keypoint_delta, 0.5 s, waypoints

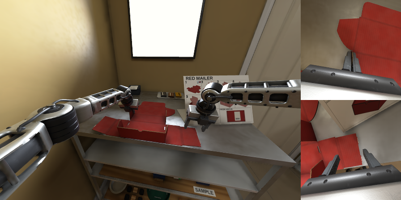R 216 332 386, -2 97 25, 98 7 -18, 72. L -119 364 581, 9 87 49, 98 0 -18, 2. Base. Camera 1256, 0 43 90, 100 0 0

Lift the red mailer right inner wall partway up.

R500519500499501501499501501 L499500500496499501505499500 B500500500
